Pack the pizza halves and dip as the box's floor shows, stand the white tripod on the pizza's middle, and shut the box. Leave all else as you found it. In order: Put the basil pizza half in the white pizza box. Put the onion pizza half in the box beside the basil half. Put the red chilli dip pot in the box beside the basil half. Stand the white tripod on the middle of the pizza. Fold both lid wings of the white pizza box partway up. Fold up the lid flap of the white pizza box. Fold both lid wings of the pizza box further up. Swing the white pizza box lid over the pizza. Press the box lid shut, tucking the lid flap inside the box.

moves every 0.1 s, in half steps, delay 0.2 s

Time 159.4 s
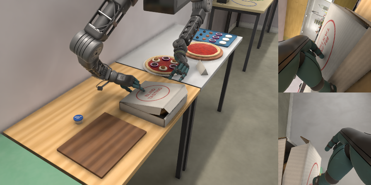C534 R544668537447559440551466421049t515503624i515590626m506543574r490541566e595605656 L495688538559575529423541549050t515497625i514409626m506456575r490460566e449598476

R491504451514468518500 Li501500500
R494504451514468518500
R491504451514468518500
R491502451514468518500 Li501501500
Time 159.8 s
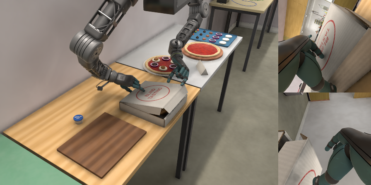C534 R543668525454559434573482434049t515503624i515591626m506543574r490541566e588613646 L496688537559575529423541549049t515497625i515409625m506456575r490460566e449598476

R489506450514470518500
R486516448513472517500
R484526451511478513500
R482534460
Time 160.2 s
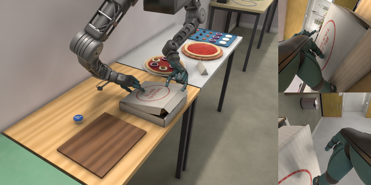C534 R541670515461560431586498449049t515503624i515591626m506543574r490541566e581619635 L496688537559575529423541549049t515497625i515409625m506456575r490460566e449598476

R486532475502496501500
R493520490
hold
R503500500500500500500 Li501501500
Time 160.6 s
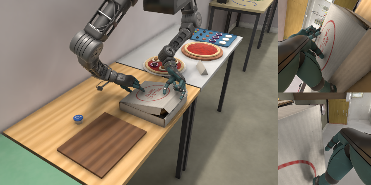C534 R538676509463561430589502454049t515503624i515591626m506543574r490541566e575622628 L495688537559575529423541549049t515497625i515409625m506456575r490460566e449598476

hold
R500500500
R496506502504500508500 L503502500
R494512505508500516500 L504502498
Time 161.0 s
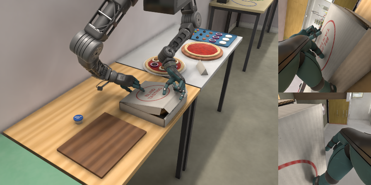C534 R538676509463561430589502454049t515503624i515591626m506543574r490541566e575622628 L495688537559575529423541549049t515497625i515409625m506456575r490460566e449598476

R490516507512500524500 L507500498
R487520511513498527500 L508500496
R481516513510498520500 L508502496
R474514518506500512500i500498500 L505502496
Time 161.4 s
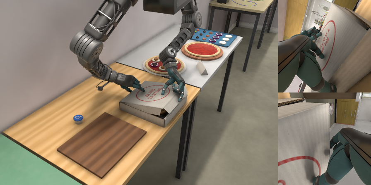C534 R536678511454560434588517455050t515503624i515593626m506543574r490541566e576621628 L496688537559575529423541549049t515497625i515410625m506456575r490460566e449598476

R469508519 L504500498
R471506519500500500500i501494500 L505500496t501499500
R478512513500500500500i501492500 L505502496i500499500
R486522509504500505500i501490501 L507504498500500503500t502493501
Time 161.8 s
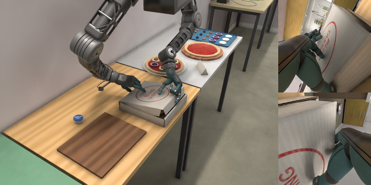C534 R532680513452559435587522456052t515503624i514597624m506544575r490541566e575622629 L497688537559575530423541549055t514503624i515410625m506456575r490460566e449598475

R492528504506500509500i501489502 L510504497504500505500t502491501
R494528501504500508500i501488502 L510504497505500506500t504489501
R498518499498500499500i501487502m499500499 L507504498505500506500t504488501
R502512494492500487500i502486502 L506504499504500508500t504487501
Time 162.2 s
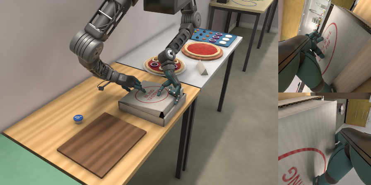C534 R532684514450559437586526456051t515503624i514596624m506543574r490541566e575622628 L497689536555577532421536550056t513504624i515410625m506456575r490460566e449597474

R507508490487500478500 L505504496504502508500t504487501
R511506488484500471500t501501501i502489501 L504504498504502508500t503487501
R508508489484500468500 L504506498505500506500t503487501
R503508492484500468500t505505501m501500501 L504504498505500506500i501504501
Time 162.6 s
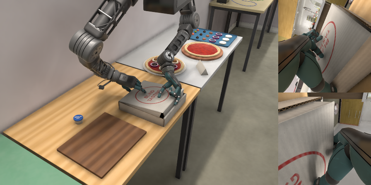C534 R534685513457560432588511454051t511499623i516588626m505543574r490541566e572623629 L497689537551579534420530551052t515499624i515406625m506456575r490460566e449596472

R497508498484500471500t507507501i500496500 L503504500504500505500
R496506499487500473500t506506502i499498500 L504502498502500504500i500504501
R497506498491500481500t505509502i499496500m500500498r500500498 L502502497500500503500
Rt503501500i499507499m499500500r500499500 Lt501497500i500499500
